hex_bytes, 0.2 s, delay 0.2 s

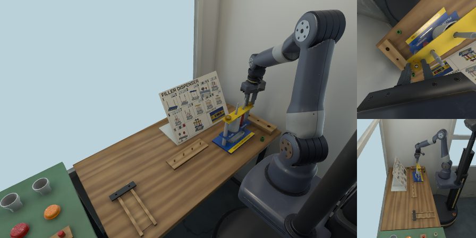R 355 575 861, 0 100 0, -95 0 -32, 29. Base. Camera 778, -2 62 79, 100 3 0

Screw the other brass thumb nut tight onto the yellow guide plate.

7FE8047F58027FF6B69A8800800800
